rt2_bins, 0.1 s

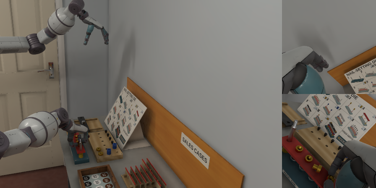R 577 -247 72, 5 1 -100, 98 21 5, 5, tips 27 40 133, 27 74 135, 9 56 79. L 800 131 587, 0 0 -100, -100 0 0, 119, tips 22 14 152, 30 -130 154, 6 -130 154. Base. Camera 236 -1608 888, 44 83 -34, 89 -45 5

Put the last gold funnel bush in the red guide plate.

0 129 128 125 128 128 128 255 128 128 128 128 128 128 128 128 128 128 128 128 128 128 128 0 128 128 128 128 128 128 128 128 128 128 128 128
